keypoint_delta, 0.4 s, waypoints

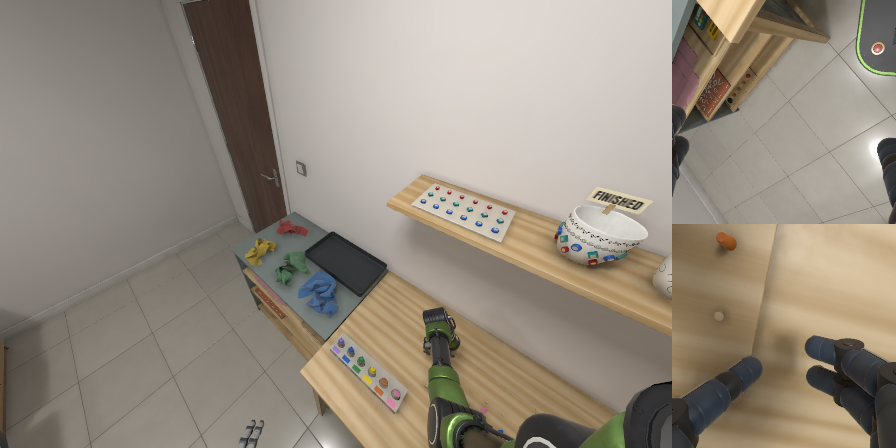R 401 986 358, -7 100 2, -93 -7 37, 29, tips 0 -23 145, 12 23 146, -12 23 146. L -217 833 43, 3 88 48, -4 48 -88, 126, tips 0 75 145, 12 -74 147, -12 -74 147. Base. Camera 1845, 0 65 76, 100 0 0

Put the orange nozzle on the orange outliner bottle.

R582512521513500516497502477t500500500i500500500m500500500 L500500500
